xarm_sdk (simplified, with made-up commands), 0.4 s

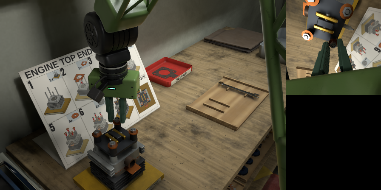R 606 94 172, 0 0 -100, 59 81 0, 19. Base. Camera 66 285 614, 76 -37 -54, -44 -90 -1
arm.set_servo_cartesian([606.3, 94.0, 171.7, 180.0, 0.0, 143.8])
arm.set_gripper_position(156)
base.move(0.0, 0.0, 0.0)

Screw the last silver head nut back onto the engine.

arm.set_servo_cartesian([606.1, 94.3, 171.9, 180.0, 0.0, 143.8])
arm.set_gripper_position(12)
base.move(0.0, -0.1, 0.0)
